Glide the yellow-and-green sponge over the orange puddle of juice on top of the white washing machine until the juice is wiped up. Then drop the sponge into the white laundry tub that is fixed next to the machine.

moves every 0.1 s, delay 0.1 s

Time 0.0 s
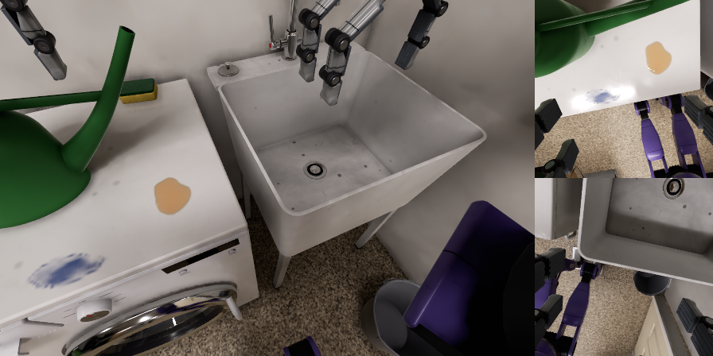C554 R531543322500600500592500540128e611501301 L426536302500600500592500540128e380489234

hold
L499497506501497500500
L498492516503494500495
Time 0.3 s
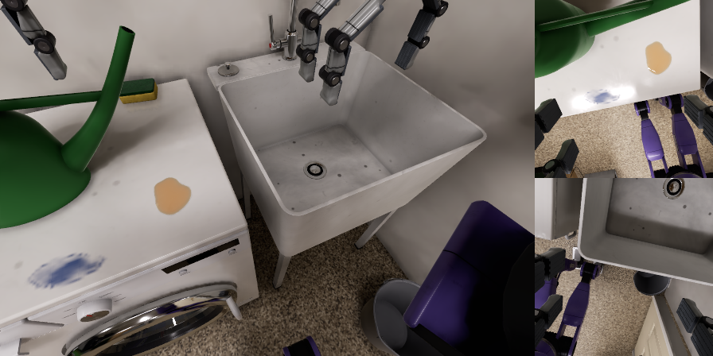C554 R531543322500600500592500540128e611501301 L426536303500600500591500541128e380489234

L498491527505490499500
L497492536507486499492
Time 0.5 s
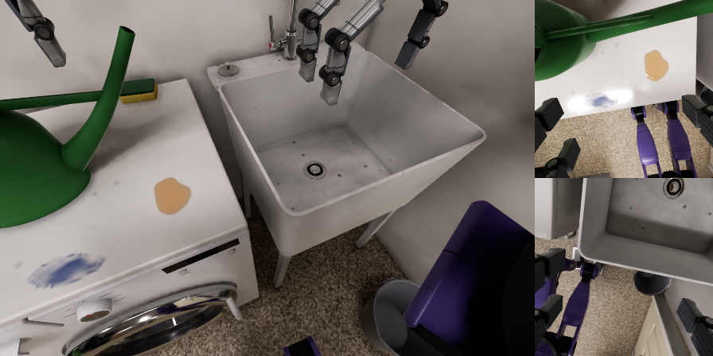C554 R531543322500600500592500540128e611501301 L426534307500600503589498546123e380488235

L495496541508484500500e509495516
L495501542509484500494
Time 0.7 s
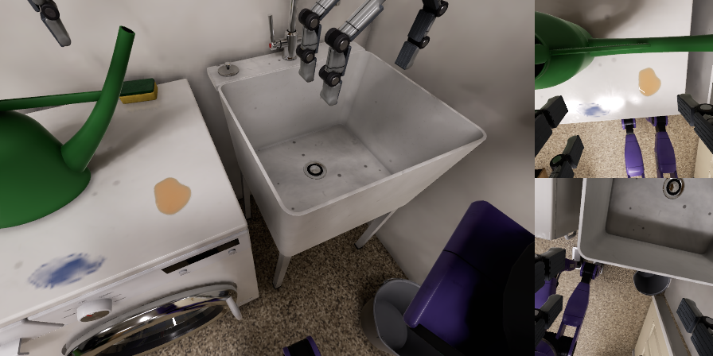C554 R531543322500600500592500540128e611501301 L425532316500600508583495556117e382488239

L495506543509484499500
L493512544508483499494
